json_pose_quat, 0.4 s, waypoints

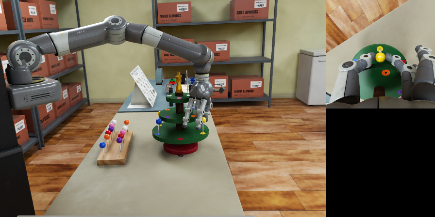R 632 -434 167, -1 -2 -100, -98 -21 1, 23, tips 0 -25 176, 30 100 174, 0 21 178, -30 107 170. Base. Camera -308 -1205 580, 65 71 -28, 73 -68 -4
{"arm": {"position": [0.632, -0.434, 0.167], "rotation": [0.012, 0.778, -0.629, 0.004], "gripper": 0.023, "thumb": [0.000, -0.025, 0.176], "index": [0.030, 0.100, 0.174], "middle": [0.000, 0.021, 0.178], "ring": [-0.030, 0.107, 0.170]}, "base": [0.000, 0.000, 0.000]}

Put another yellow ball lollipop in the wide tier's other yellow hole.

{"arm": {"position": [0.630, -0.430, 0.165], "rotation": [0.031, 0.777, -0.628, 0.032], "gripper": 0.029, "thumb": [0.000, -0.029, 0.176], "index": [0.030, 0.101, 0.174], "middle": [0.000, 0.025, 0.179], "ring": [-0.030, 0.110, 0.169]}}
